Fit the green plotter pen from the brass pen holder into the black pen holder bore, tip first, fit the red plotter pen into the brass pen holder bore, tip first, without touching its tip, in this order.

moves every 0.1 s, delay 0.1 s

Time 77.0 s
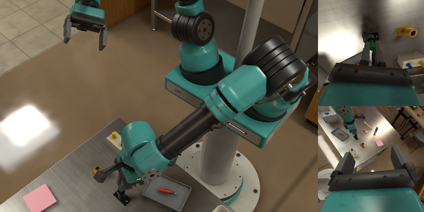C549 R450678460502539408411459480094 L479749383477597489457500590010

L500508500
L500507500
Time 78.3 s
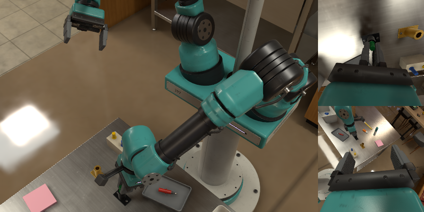C549 R450678460502539408411459480094 L479752383476596489457500590021

hold
hold
L500496500
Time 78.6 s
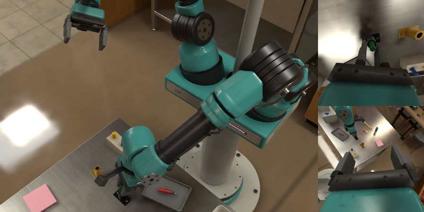C549 R450678460502539408411459480094 L479753383476596489457500590022

L500491500
L500484500
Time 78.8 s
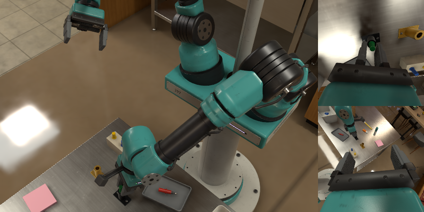C549 R450678460502539408411459480094 L479751383476596489457500590022

L500478500
L503479500501503498500
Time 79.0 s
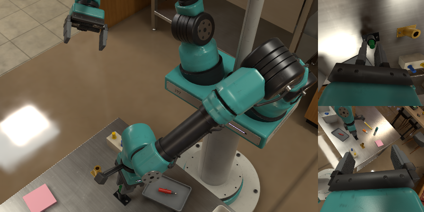C549 R450678460502539408411459480094 L479747383476596488457500590022

L509487501501508495500
L515496502501511492500
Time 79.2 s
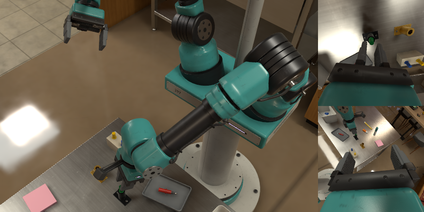C549 R450678460502539408411459480094 L480743383478597490460500592022

L520501503501513491500
L522504504501514491500
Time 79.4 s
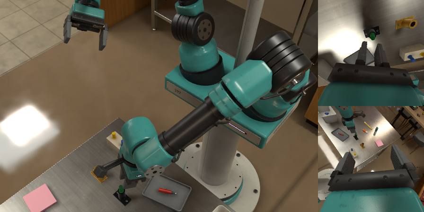C549 R450678460502539408411459480094 L484743384483598492469502595022

L522505504501514491500
L523508503502514490500
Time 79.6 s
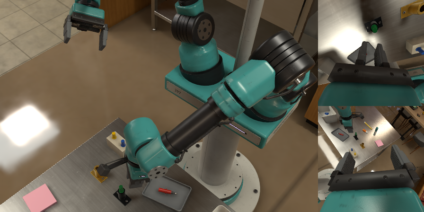C549 R450678460502539408411459480094 L489744385489599495479503598022

L523509503502513490500
L522510503501513491500
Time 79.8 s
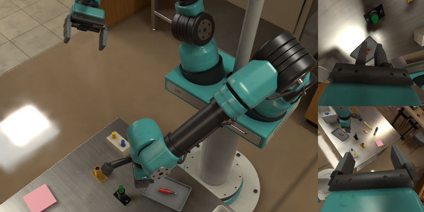C549 R450678460502539408411459480094 L494745385496600497490502599022

L522511503501514491500
L521512503501513491500
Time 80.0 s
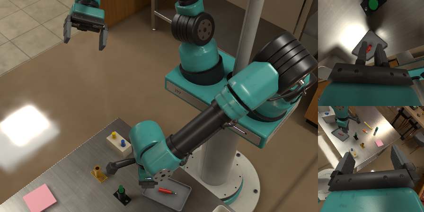C549 R450678460502539408411459480094 L498748386502600498500502600022

L515510502501511492500
L509507501501508494500
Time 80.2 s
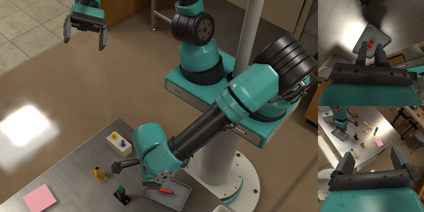C549 R450678460502539408411459480094 L503750387509600498510501599022

hold
L501500500
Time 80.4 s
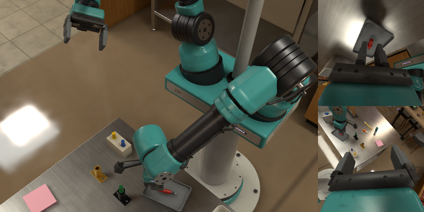C549 R450678460502539408411459480094 L504751387512599499515500599022

hold
hold
L500507500500501500500
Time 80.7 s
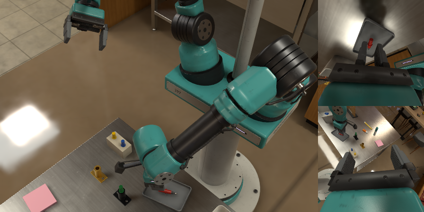C549 R450678460502539408411459480094 L504751387512599499515500599022

L500515500499502501500
L501519500
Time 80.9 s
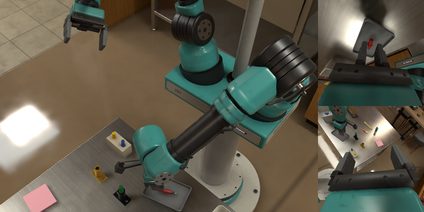C549 R450678460502539408411459480094 L504753387512599498516500599022

L501519501
L500516501
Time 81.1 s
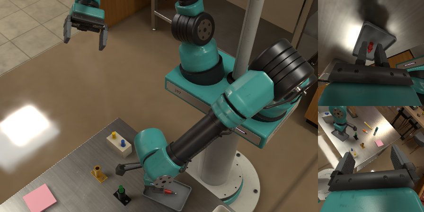C549 R450678460502539408411459480094 L505758387511599497517501599022

L499510500
L500505500
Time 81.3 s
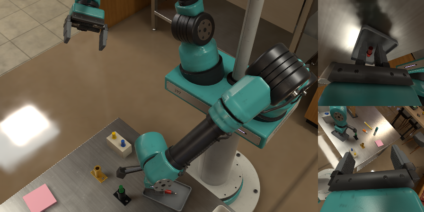C549 R450678460502539408411459480094 L504761387511599497517501599022

hold
hold
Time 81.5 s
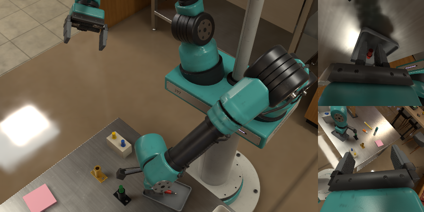C549 R450678460502539408411459480094 L505762387511599497517501599022

hold
L500500500500500500478
hold
